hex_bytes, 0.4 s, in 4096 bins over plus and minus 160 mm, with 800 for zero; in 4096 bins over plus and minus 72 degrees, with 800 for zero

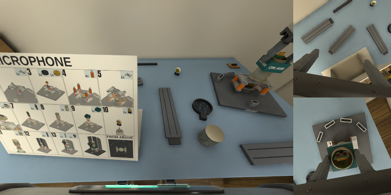R 472 182 334, 6 98 20, 97 0 -24, 57. L -196 2 347, 18 97 18, 70 0 -71, 110. Base. Head 0 50. Camera 363, 0 77 64, 100 0 0

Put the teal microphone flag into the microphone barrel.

7A07FF9B280080080086A800800800800800800000800800800800800
